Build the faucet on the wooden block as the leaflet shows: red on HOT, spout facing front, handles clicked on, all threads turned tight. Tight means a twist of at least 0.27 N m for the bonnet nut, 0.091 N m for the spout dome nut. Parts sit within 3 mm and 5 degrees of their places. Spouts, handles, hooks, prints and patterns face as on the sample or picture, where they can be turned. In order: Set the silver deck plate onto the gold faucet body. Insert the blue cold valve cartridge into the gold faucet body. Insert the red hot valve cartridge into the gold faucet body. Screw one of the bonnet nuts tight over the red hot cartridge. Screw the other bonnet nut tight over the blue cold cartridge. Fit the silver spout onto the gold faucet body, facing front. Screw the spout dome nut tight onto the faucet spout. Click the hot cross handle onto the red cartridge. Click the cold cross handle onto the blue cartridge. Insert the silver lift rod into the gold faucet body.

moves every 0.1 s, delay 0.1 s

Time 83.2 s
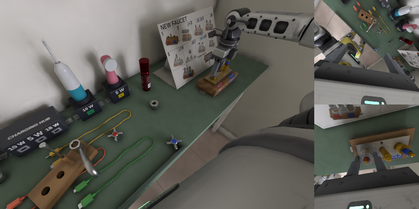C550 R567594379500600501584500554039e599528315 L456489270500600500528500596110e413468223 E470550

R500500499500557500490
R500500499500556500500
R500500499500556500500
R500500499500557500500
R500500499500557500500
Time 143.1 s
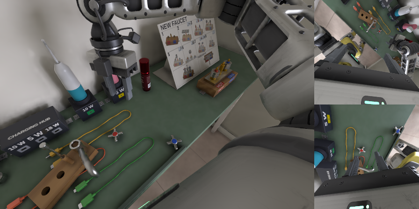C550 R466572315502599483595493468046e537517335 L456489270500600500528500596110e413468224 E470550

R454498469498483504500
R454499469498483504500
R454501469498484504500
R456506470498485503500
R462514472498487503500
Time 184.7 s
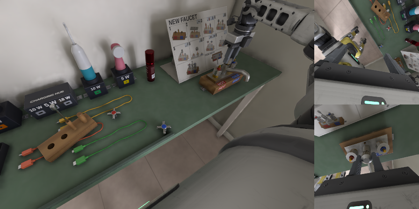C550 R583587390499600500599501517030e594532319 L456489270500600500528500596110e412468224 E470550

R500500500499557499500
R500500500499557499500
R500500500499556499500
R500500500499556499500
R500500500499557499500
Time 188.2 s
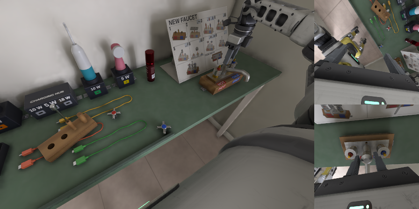C550 R583587390499600500560501580040e594533319 L456489270500600500528500596110e412468224 E470550

R500500500500451500500
R500500501500490500500
R500500500500532500460
R500500500500552500500
R500500500500556499500
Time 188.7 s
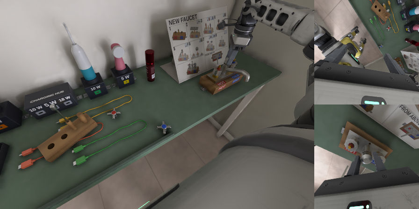C550 R583587390499600500553501585031e594532319 L456489270500600500528500596110e412468224 E470550

R500500500499557499500
R500500500499557499500
R500500500500557499500
R500500500500557499500
R500500500499557499500
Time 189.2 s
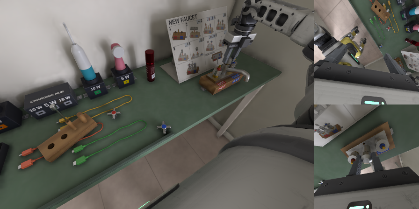C550 R583587390499600500600501506030e594533319 L456489270500600500528500596110e412468224 E470550

R500500500499556499500e500497501
R500500500499556499500
R500500500499557499500
R500500500499557499500
R500500500498556499500
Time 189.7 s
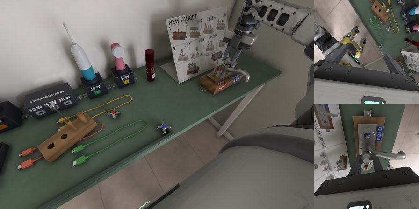C550 R583587390499600500556501417030e595532319 L456489270500600500528500596110e412468224 E470550

R500500500498556499500
R500500500498557499500
R500500500498557499500
R499500500498557500500
R499500500499557500500
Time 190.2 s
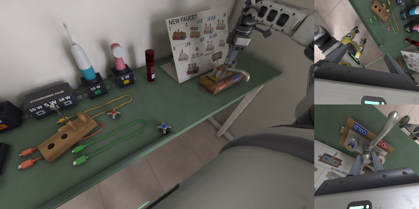C550 R583587390500600500457500410030e594532319 L456489270500600500528500596110e412468224 E470550

R500500500499553500500
R500500500499533500500
R500500500499512500500
hold
hold
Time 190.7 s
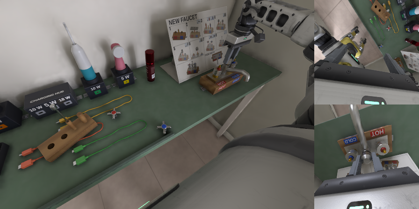C550 R583587390500600500413500451030e594533319 L456489270500600500528500596110e412468224 E470550

R500500500500477501510e500496502
R500500500500454501500
R500500500500444501500
R500500500500444500500
R500500500500444500500
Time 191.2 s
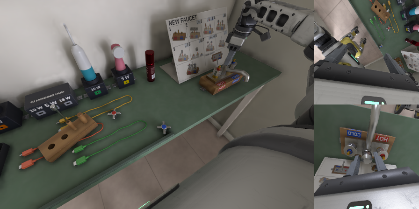C550 R583588390499600500459500409040e594532319 L456490270500600500528500596110e412468224 E470550

R500500500500443500500
R500500500500443501500
R500500500500444501500
R500500500501444501500
R500500500501443500500
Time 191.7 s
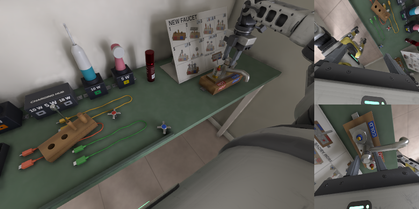C550 R583588390499600499566500425040e594533319 L456490270500600500528500596110e412468224 E470550

R500500500501443500500
R500500500500444501500
R500500500500444501500
R500500500500443500500
R500500500501443500500e501497500
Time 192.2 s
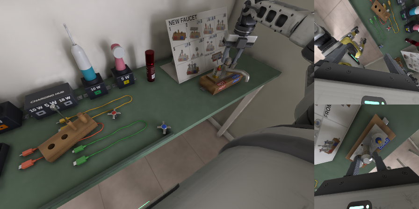C550 R583588390499600499600501509040e594533319 L456490270500600500528500596110e412468224 E470550

R500500500501444501500
R500500500500444501500
R500501500500451500500
R500500500500490500500
R500500500500532500460
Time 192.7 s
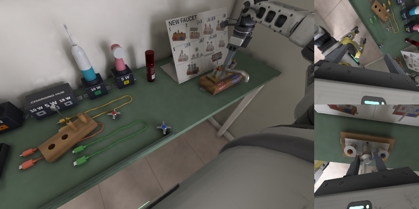C550 R583588390500600499557501582040e594533319 L456490270500600500528500596110e412468224 E470550

R500500500500552500500
R500500500500556499500
R500500500499557499500
R500500500499557499500
R500500500500557499500
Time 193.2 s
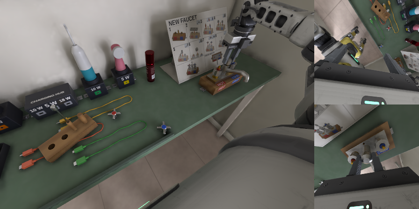C550 R583588390499600499600501506030e594533319 L456490270500600500528500596110e412468224 E470550

R500500500500556499500e501497500 Le500501500
R500500500499556499500
R500500500499557499500
R500500500499557499500
R500500500499557499500
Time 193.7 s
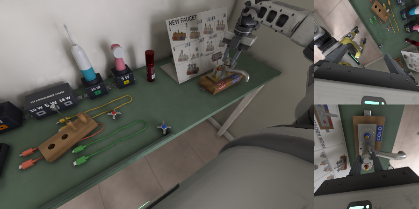C550 R583588390499600500555501417030e594533319 L456490270500600500528500596110e412468224 E470550

R500500500498557499500
R500500500498556499500
R500500500498556499500
R500500500498557500500
R500500500499557500500
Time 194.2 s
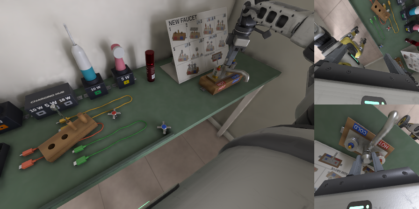C550 R583588390500600500447500415030e594533319 L456490270500600500528500596110e412468224 E470550

R500500500499553500500
R500500500499534500500
hold
hold
hold
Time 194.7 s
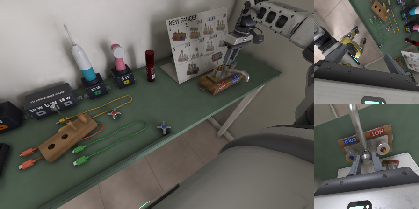C550 R583588390500600500412500452030e594533319 L456490270500600500528500596110e412468224 E470550

R500500500499477501510
R500500500499454501500
R500500500500444501500
R500500500500443500500
R500500500500443500500
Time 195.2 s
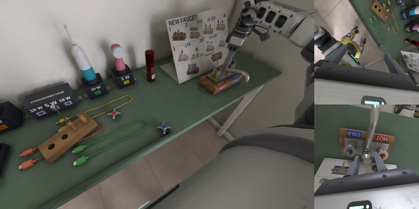C550 R583588390499600500458499409040e594534319 L456490270500600500528500596110e412468224 E470550

R500500500500443501500
R500500500501443501500
R500500500501443501500
R500500500500443500500
R500500500500444500500
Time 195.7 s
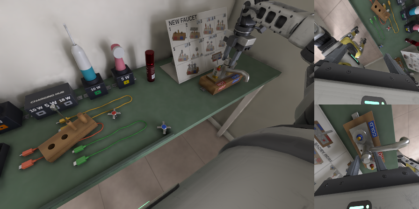C550 R583588390499600499566500425040e594534319 L456490270500600500528500596110e412468224 E470550

R500500500501444501500
R500500499501443501500
R500500499500443500500
R500500500500443500500e500497500
R500500501500443501500
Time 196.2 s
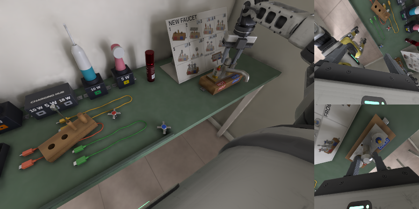C550 R583588390500600499600500509040e594534319 L456490270500600500528500596110e412468224 E470550

R500500500501451501500
R500500500500490500500
R501500500500532500460
R500500500500552500500
R500501500499556499500
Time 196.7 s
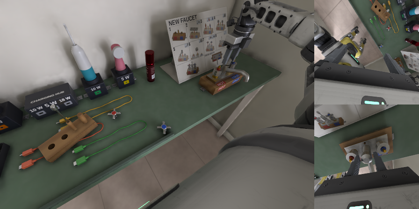C550 R583588390499600500596501527031e594534319 L456490270500600500528500596110e412468224 E470550

R500501500499557499500
R500501500500557499500
R500501500500557499500
R500501500499556499500
R500501500499556499500
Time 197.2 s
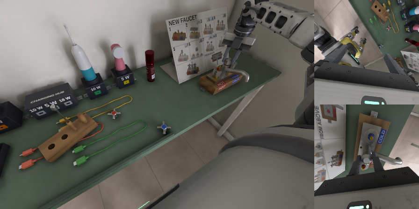C550 R583588390499600500572501430030e594534319 L456490270500600500528500596110e412468224 E470550

R500501500499557499500e500497501
R500501500498557499500
R500501500498556499500
R500501500498556499500
R500501500498553500500
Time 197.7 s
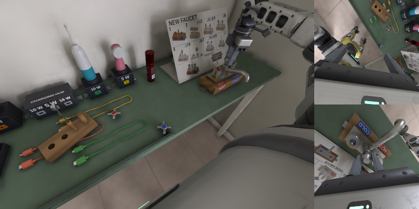C550 R583588390499600500477500403030e594533319 L456490270500600500528500596110e412468224 E470550

R500501500499534500500
R500500500499513500500
hold
hold
R500500500499477501510
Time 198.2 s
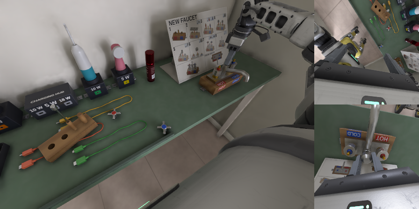C550 R583588390500600500440500420030e594534319 L456490270500600500528500596110e412468224 E470550

R500500500499455501500
R500500500500445501500
R500500500500445501500
R500500500500445501500
R500501500500444500500
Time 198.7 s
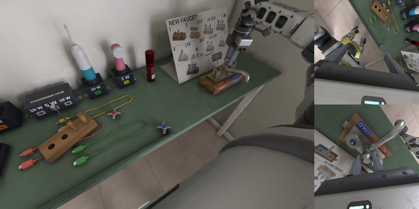C550 R583588390499600500528500404040e594534319 L456490270500600500528500596110e412468224 E470550

R500501500500444500500
R500500500500445501500
R500500500500445501500
R500500500500444501500
R500500500501444500500e501497501
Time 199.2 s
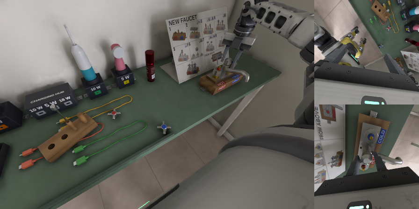C550 R583588390499600499597501474040e594534319 L456490270500600500528500596110e412468224 E470550

R500500500501445500500
R500499499501445501500
R500500500500445501500
R500500500500445500500
R500500500500444500500
